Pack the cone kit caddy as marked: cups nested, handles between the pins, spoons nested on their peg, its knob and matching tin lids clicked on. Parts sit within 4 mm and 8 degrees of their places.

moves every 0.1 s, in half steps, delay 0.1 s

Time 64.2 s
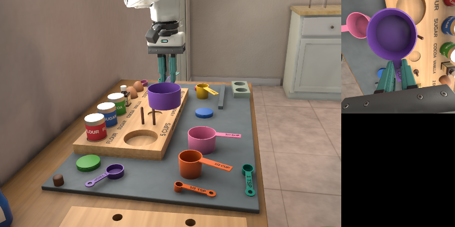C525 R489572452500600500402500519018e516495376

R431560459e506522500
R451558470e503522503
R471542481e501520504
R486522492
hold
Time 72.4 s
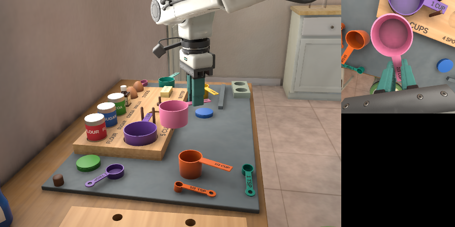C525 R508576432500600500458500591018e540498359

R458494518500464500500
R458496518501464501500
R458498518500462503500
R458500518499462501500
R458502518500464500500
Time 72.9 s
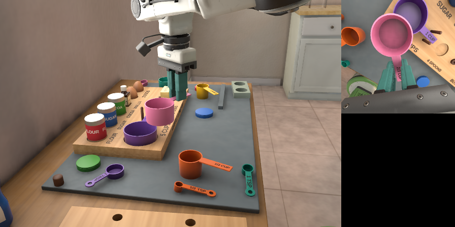C525 R497576436500600500432500574018e533503364

R459504519500464500500
R459504519500464500500
R458506518500462500500
R456508516499462501500
R458510518499464501500
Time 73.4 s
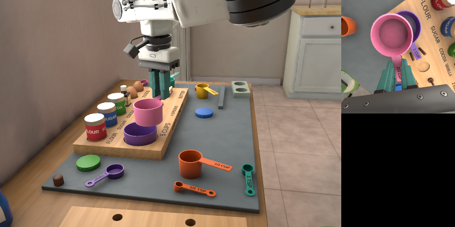C525 R486577441501600500411500546018e526508371

R461510518501466501500
R466510515501470501500
R475508512500478500500
R486506506499486501500
hold
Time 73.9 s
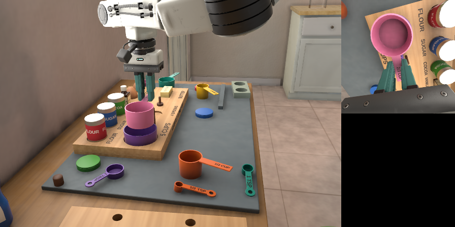C525 R477580445500600500402500521018e522512376

hold
R500498500
hold
R500500500
R500510500501500499500
R500522500
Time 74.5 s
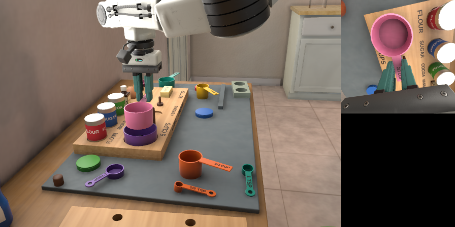C525 R477581445500600501402500520018e522513376

R500524500
R500524500
R500532500
R500542500
R500542500
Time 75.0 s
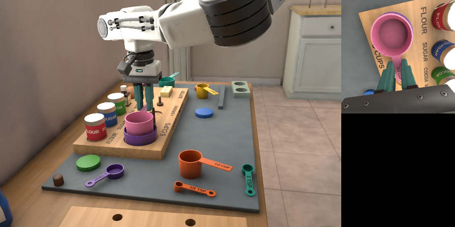C525 R477591445500600501402500520018e523517377

R500532500501500501508
R500516500
hold
hold
hold
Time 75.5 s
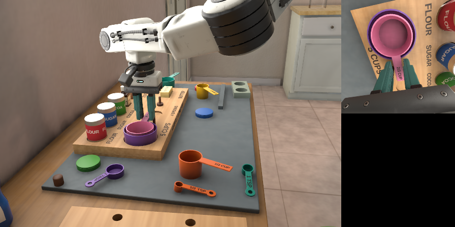C525 R477594445500600501402499520026e525520378

hold
R500476500e493482496
R501450501500500500509
R501424504
R505416515
R511440552500504497500
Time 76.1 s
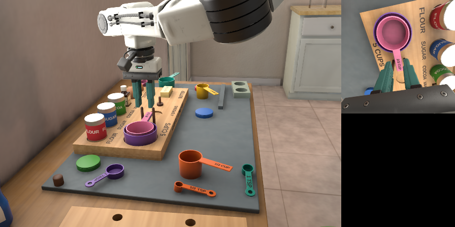C525 R477578447499600501402499520026e522512376

R517474592499508499500e446494550
R520496611500508500500e440506570
R520502611500508500500e443512579
R522506610500508500500e448514583
R520508611500508500500e452514587
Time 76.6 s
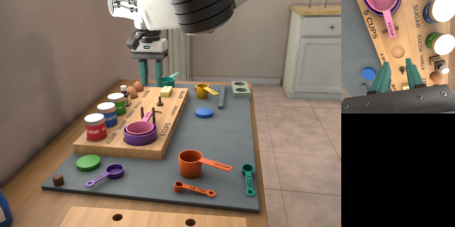C525 R483577476500600501404500528035e508514394

R519508610500508500500e456512591
R519508610500508500500e462512597
R520510609500508500500e468512600
R520512609500508500500e473510599
R520514609501508501500e479508602
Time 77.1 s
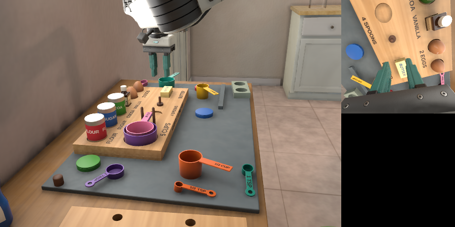C525 R488580505501600500406501534035e498517420

R519516610501506501500e486506603
R520518609500506500500e493506608
R520520609500508500500e500506606
R520522609501508501500e507506607
R519526607501508501500e513502607
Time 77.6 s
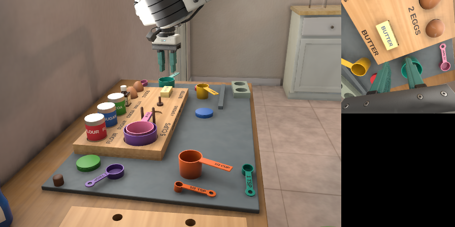C525 R493585531501600500408501540035e497518449

R517528603501508501500
R516528596501508501500
R513522576
R509516551500504500500
R503508525
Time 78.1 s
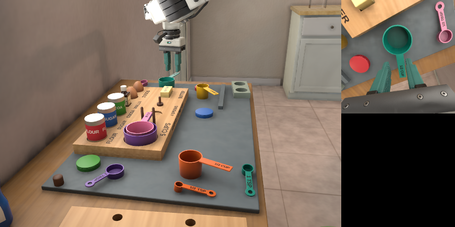C525 R497592554501600500411501545035e503519473

R502502510501500501500
hold
hold
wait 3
R499500499
hold
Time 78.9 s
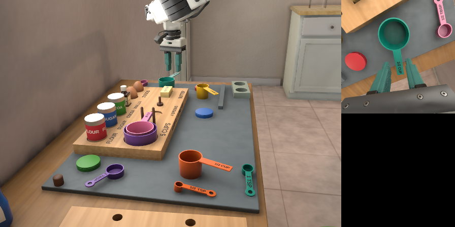C525 R497592555500600500411500545035e504519473

hold
hold
R500510497
R500522497
R499526499
R500522500
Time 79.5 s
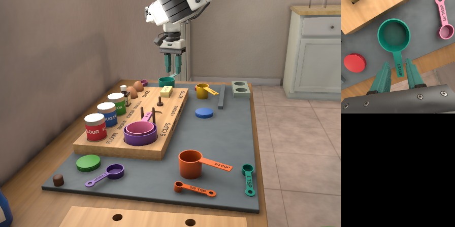C525 R497595554500600500411500545035e504520474

R500512500
R500504500
hold
R500500500500500500480
hold
hold
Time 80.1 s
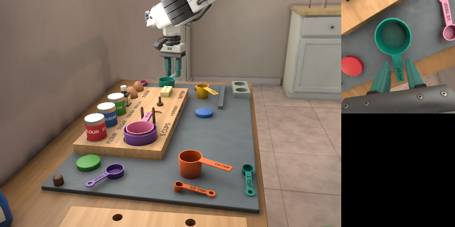C525 R497598554500600500411500545035e505521474

hold
hold
hold
R501496499
R501478496
